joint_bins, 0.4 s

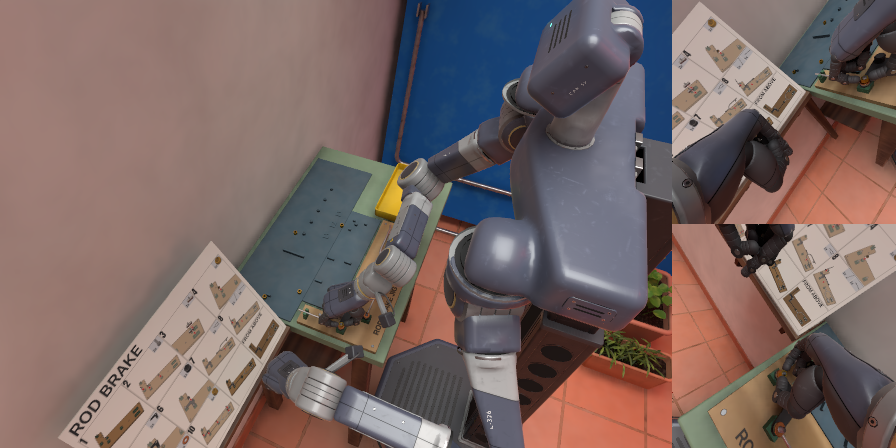R joints -7 39 -84 91 5 -79 67, 335 157 26, 0 0 -100, 89 46 0, 3, tips 19 33 106, 18 59 108, 7 44 72, -10 40 64, -22 40 57. L joints -66 -50 76 111 66 -60 -29, 362 338 66, -1 0 -100, -90 43 1, 0, tips 21 -44 80, 18 -47 124, 6 -44 74, -10 -40 66, -22 -39 60. Torso joints 658. Base. Camera 138 635 1005, 26 -59 -76, -92 -39 0

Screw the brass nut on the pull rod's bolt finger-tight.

128 128 128 128 128 128 128 2 118 131 128 135 125 128 128 128 128 128 128 128 128 128 128 128 128 128 128 128 128 128 0 128 128 128 128 128 128 128 128 128 128 128 128 128 128 128 128 128 128 128
